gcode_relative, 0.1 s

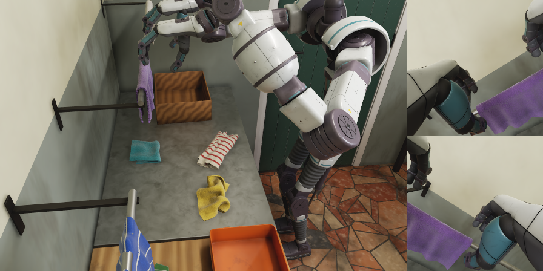R 702 185 1456, 41 0 -91, 91 0 41, 64, tips 22 16 153, 30 100 155, 6 100 155. L 705 379 1460, 40 0 -92, -92 -1 -40, 64, tips 22 -15 153, 30 -100 154, 6 -100 154. Base. Camera 667 1351 1913, -7 -79 -60, -100 10 -1

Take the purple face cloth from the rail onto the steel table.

T1 G91 G1 X0.6 Y0.2 Z0.0 A0.0 B0.5 C0.0 S63.7
T2 G91 G1 X1.5 Y-0.1 Z0.0 A0.0 B0.0 C0.0 S64.3
